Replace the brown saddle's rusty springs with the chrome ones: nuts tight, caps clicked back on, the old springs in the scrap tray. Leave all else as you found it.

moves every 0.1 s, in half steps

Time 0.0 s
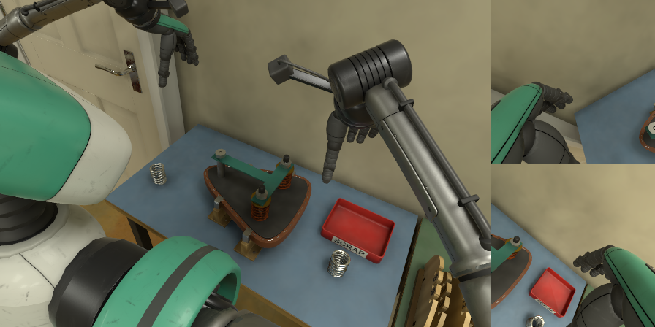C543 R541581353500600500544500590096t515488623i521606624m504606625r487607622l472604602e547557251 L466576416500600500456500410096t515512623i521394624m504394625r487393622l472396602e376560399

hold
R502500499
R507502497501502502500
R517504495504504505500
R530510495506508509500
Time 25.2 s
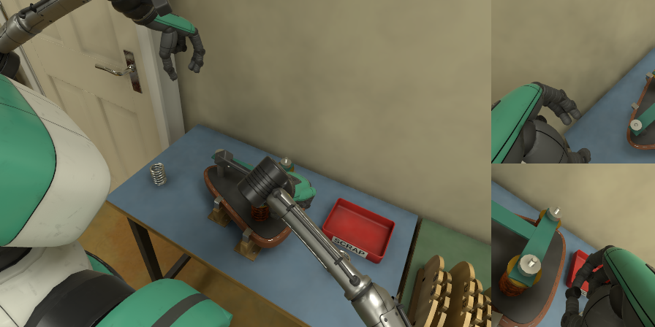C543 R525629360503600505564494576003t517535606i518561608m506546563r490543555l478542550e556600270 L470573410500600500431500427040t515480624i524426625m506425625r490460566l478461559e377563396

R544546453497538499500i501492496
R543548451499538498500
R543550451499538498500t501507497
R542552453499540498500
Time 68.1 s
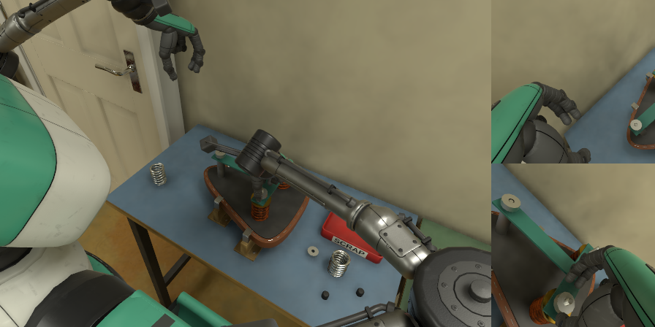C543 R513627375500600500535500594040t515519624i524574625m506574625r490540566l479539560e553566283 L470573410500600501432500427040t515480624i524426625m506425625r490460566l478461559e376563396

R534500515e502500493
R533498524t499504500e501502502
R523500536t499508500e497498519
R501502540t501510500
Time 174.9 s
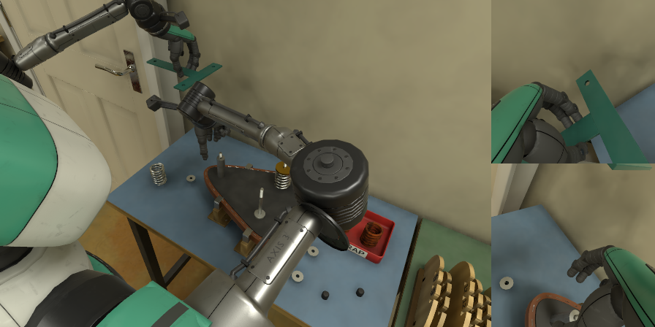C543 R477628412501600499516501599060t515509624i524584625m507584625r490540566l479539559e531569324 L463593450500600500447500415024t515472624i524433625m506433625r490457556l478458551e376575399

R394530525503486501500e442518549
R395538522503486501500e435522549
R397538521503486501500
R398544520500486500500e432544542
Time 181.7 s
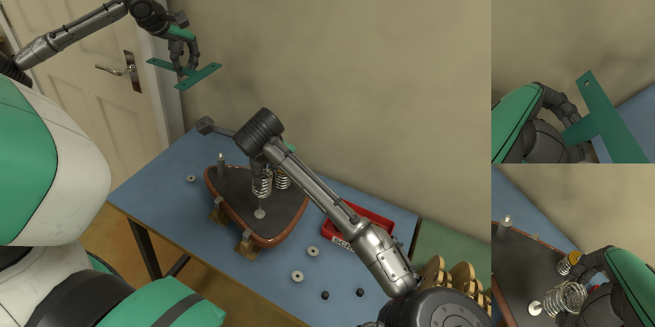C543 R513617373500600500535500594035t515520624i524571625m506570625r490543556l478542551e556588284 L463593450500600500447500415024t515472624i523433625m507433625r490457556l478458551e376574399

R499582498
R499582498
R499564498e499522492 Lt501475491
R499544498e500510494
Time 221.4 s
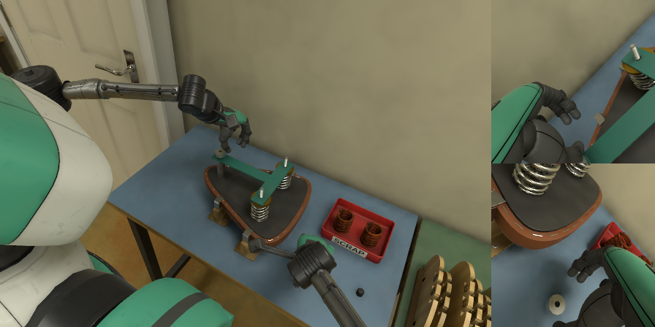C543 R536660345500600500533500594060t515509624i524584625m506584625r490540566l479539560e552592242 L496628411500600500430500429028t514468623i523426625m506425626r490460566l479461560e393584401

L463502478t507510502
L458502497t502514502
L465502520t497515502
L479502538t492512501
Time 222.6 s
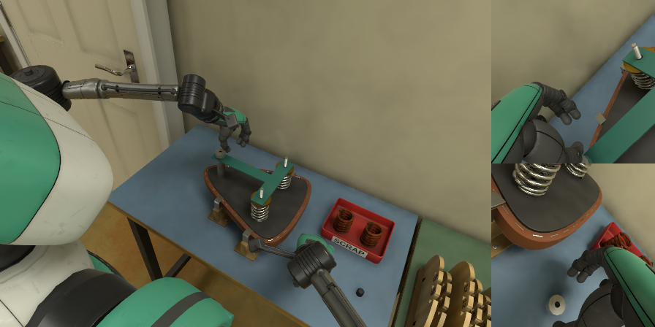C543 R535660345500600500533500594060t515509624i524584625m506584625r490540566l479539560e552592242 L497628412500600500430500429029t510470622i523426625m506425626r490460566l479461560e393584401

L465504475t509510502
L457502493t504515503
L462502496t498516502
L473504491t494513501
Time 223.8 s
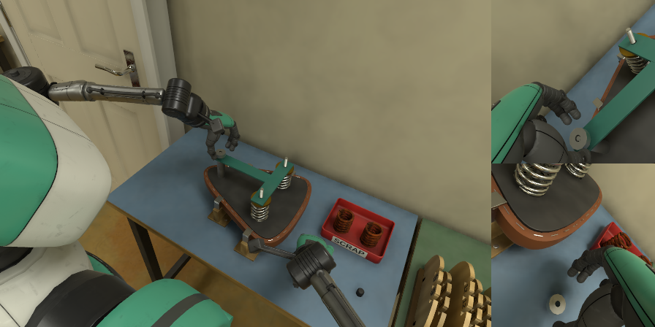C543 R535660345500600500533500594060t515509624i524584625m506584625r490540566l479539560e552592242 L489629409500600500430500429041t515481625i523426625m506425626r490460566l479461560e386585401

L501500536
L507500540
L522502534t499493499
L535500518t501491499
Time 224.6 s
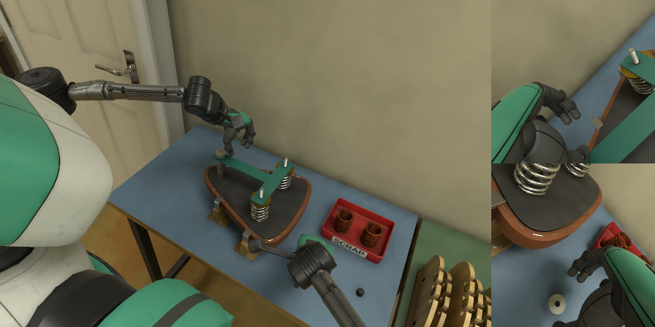C543 R535660345500600500533500594060t515509624i524584625m506584625r490540566l479539560e552592242 L500629410500600500430500429036t516476624i523426625m506425626r490460566l479461560e396584401

L468498450t500503501
L443500480t498504501
L439502504
L461502511
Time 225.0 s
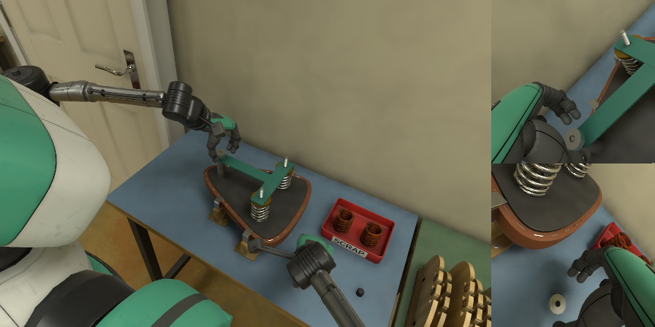C543 R535660345500600500533500594060t515509624i524584625m506584625r490540566l479539560e552592242 L490629407500600501430501429039t515480625i523426625m506425626r490460566l479461560e387584401

L486500503
hold
hold
Lt500496500i500502500m500503500
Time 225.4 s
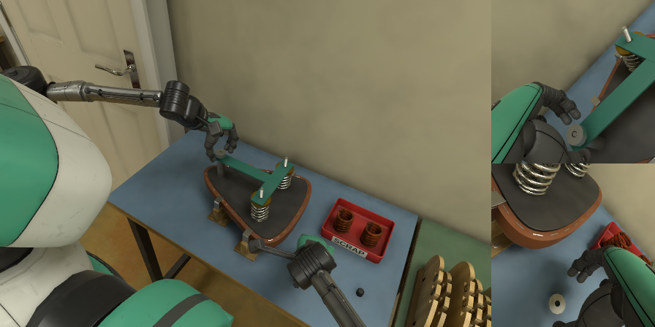C543 R535660345500600500533500594060t515509624i524584625m506584625r490540566l479539560e552592242 L488629407500600500430500429040t515480625i523426625m506425626r490460566l479461560e385584401

L499500503t500490500i500508500m500509500
Lt500487500i500512500m500513500
Lt500487500i500512500m500513500
Lt500498499i500501500m500501499
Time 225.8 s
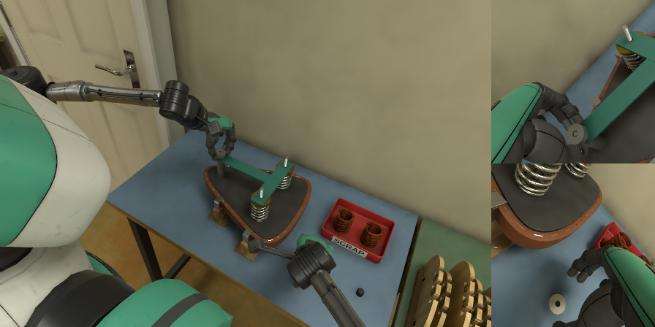C543 R535660345500600500533500594060t515509624i524584625m506584625r490540566l479539560e552592242 L488629407500600500430500429021t515472626i524436626m506436627r490460566l479461560e385584401

Lt501489496i499501498m500502497r500500498l500499498
Lt502479492i499505497m500506495r500500497l501500497
Lt503473490i499510496m500510495
Lt503475491r500500497l501499497
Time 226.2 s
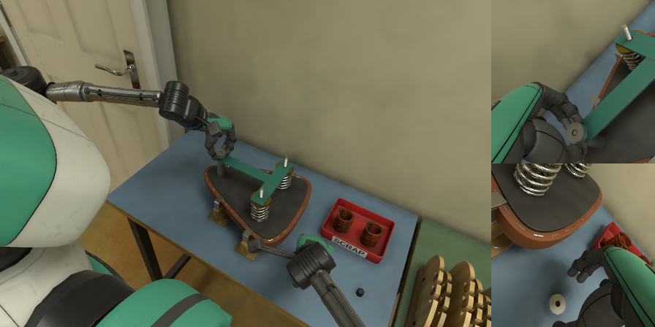C543 R535660345500600500533500594060t515509624i524584625m506584625r490540566l479539560e552592242 L488629407500600500430500429019t515470624i524436624m506436624r490460563l479461557e385584401

Lt503475491i498511497m499511496r500500497l501499497
hold
Lr500500497l500500498
Lt504474491l500500498
hold
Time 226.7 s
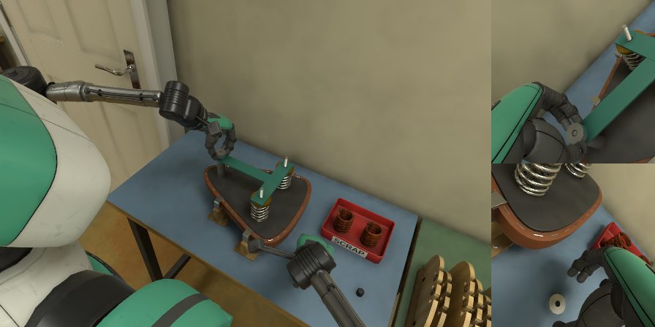C543 R535660345500600500533500594060t515509624i524584625m506584625r490540566l479539560e552592242 L488629407500600500430500429019t514470624i523436625m505437624r490460560l479460554e385584401

L503498501500504500500r500499497l500499498
L503498501500526500500
L501498502500550500500
L503498501499562498500
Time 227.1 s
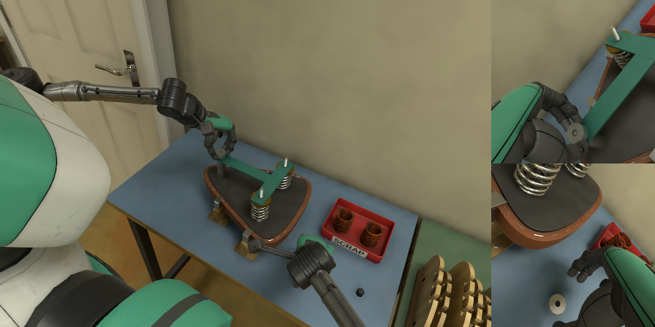C543 R535660345500600500533500594060t515509624i524584625m506584625r490540566l479539560e552592242 L488629407499600500422499438019t516470624i523436625m505437624r491459557l479459552e383585401

L503498501499564498500t501474490i499512496r499499499l500499499e480504497
L502498499500560500500
L502498499500554500500m501508497
L502498499499550498500r500498499
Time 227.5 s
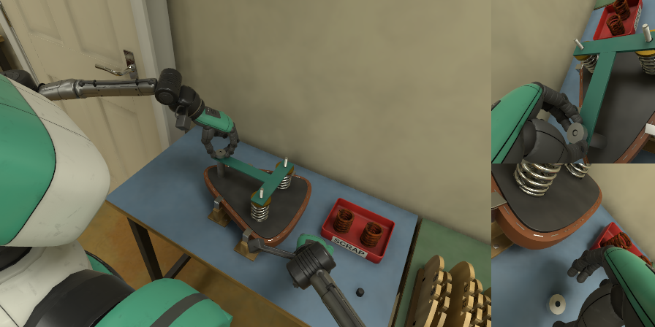C543 R535660345500600500533500594060t515509624i524584625m506584625r490540566l479539560e552592242 L488629407499600500403499477019t516470624i523436625m505437624r490458556l478458551e380586400

L502498499499550498500
L504498499500550500500
L503500497500548500500
L503498497500548500500
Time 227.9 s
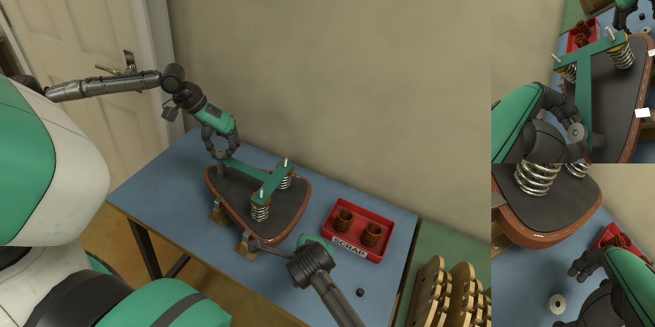C543 R535660345500600500533500594060t515509624i524584625m506584625r490540566l479539560e552592242 L488629408500600500401500516019t516470624i523436625m506437624r490457556l478458551e382589401

L503498497498550501500
L501498497498550501500t500474490e533506502
L503498497500550500500
L503498497500550500500
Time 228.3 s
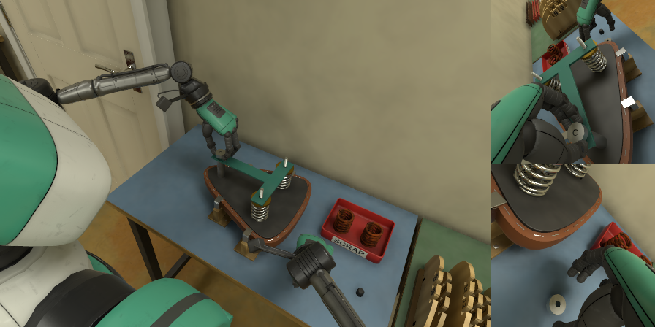C543 R535660345500600500533500594060t515509624i524584625m506584625r490540566l479539560e552592242 L488629408500600500413500549019t516470624i523436625m506437624r490457556l478458551e389591401

L501498497498550501500
L500498496498550501500
L500498496500548500500t498475490
L500498496500536500500
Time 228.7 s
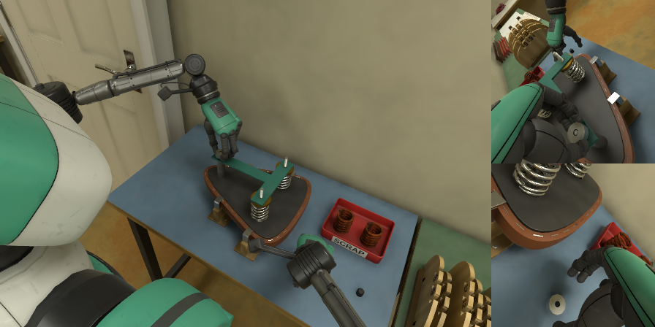C543 R535660345500600500533500594060t515509624i524584625m506584625r490540566l479539560e552592242 L488629408501600500435500576018t518470624i523435625m506438624r490457556l478458551e398592400

L499498498500498500500
hold
hold
hold
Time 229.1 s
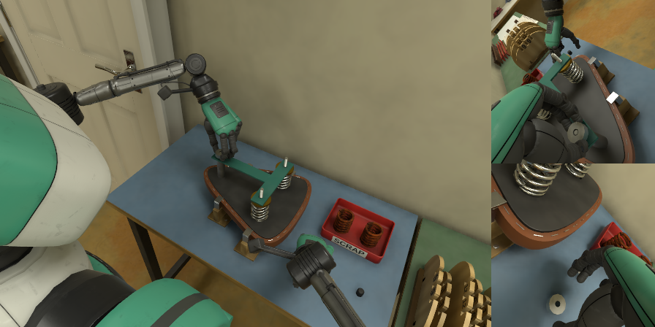C543 R535660345500600500533500594060t515509624i524584625m506584625r490540566l479539560e552592242 L488629408501600500434501575018t516469624i523435625m506437624r490457556l478458551e397593400

hold
L499498498500516500500t497476491
L499498498500530500500
L499498498500536500500
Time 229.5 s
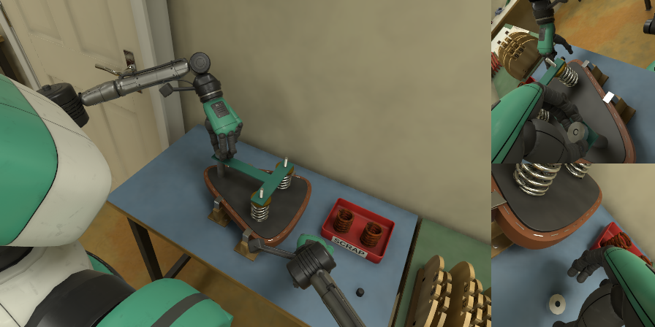C543 R535660345500600500533500594060t515509624i524584625m506584625r490540566l479539560e552592242 L488629408501600500442501581018t517469624i523435625m506437624r490457556l478458551e400593400

L499498496500534500500
L499498496500522500500
L499498496501510502500
Lt495476491m500507497
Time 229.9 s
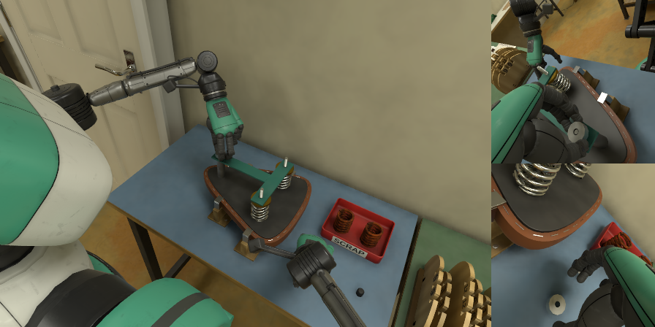C543 R535660345500600500533500594060t515509624i524584625m506584625r490540566l479539560e552592242 L488629408501600500455500589018t517469624i524435625m506438624r490457556l478458551e405593399

hold
R499500498t500503500i500497500m501498500 Lt496482494i499510497m500505498
R496512495t500508500i500494500m501492500 Lt498494498i500503499m501502499
R492526490t500510500m500490500 L499496496t500501500i500499500m501500500
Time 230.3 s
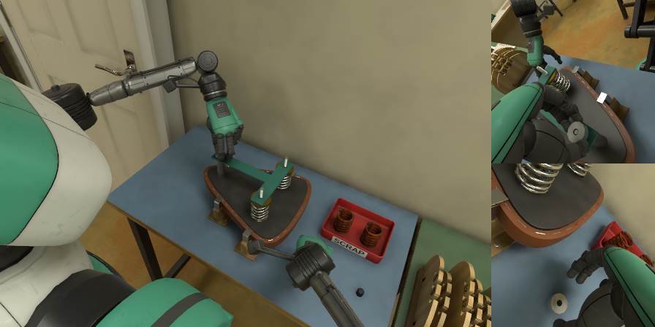C543 R535662344500600500533500594052t515513625i524580625m507580625r490540566l479539560e552592242 L488629408501600500455500590019t518470624i524434625m505438624r490457556l478458551e405592399

R493534492t500504500i500495500m500495500 Lt500501500i500498500m501499500
R496530495t500504500i500495500m500496500 L497492497t499501500i499498500m500498500
R497518499t500501500i500499500m500499500 L497482499t499501500i500497500m500497500
Rt501508499i499497500m500496500r500500499l500500499 L498470501500494500500t499506500i500494500m500494500r500501501l500501501
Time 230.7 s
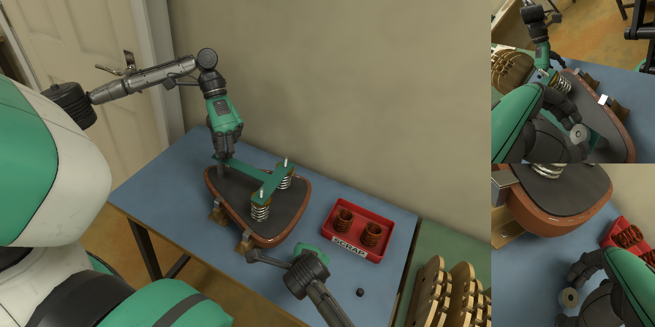C543 R534667344500600500533500594042t515518625i524576625m506575625r490540566l479539560e552594243 L488627408500600500456500590024t517472624i524431625m506434625r490457556l478458551e406592399

R500500500t501500500i499500500m500501500r500500501l500499500 L491464506500474500500t499513500i500489501m500487500r500501502l500500503e471482507
Rt501507499i500495500m500497500r500500499l500500499 L483466511500452500500t498513500i500489500m501487500r500502506l501502505e440484511
Rt500498500i500499500m500501500r500500501l500500501 L471470520500436500500i500494500m501491500r500501504l500501503e417490509
L463476525500430500500t499503500i500498500r500502507l501502505e410492505
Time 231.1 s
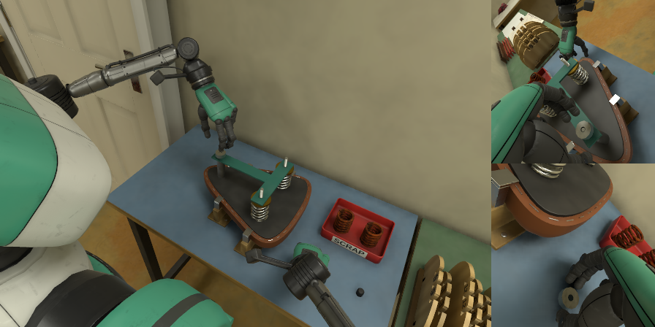C543 R534667344500600500533500594036t516522624i523573625m506573625r490540566l479539559e552594243 L484620411500600500427500568049t515485624i524421625m506421625r490459561l478460555e395589401

Ri500501500 L458480529500428500500r500501505
L458486529500426500500l501501503
L459488531501426497500r500500502l500500502
L459492531500426500500
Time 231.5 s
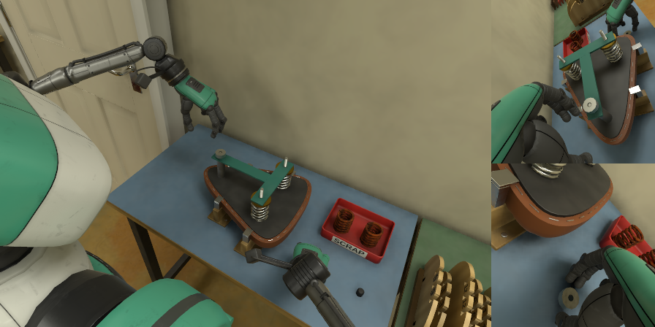C543 R534667344500600500533500594040t515519624i523574625m506575625r490540566l479539560e552594243 L476617416500600501404500527050t515486624i524421626m507421625r490460565l479461559e376587400

L456496530500426500500e433484483
L456500530500426500500e439482481
L457504532500426500500
L459508531500426500500
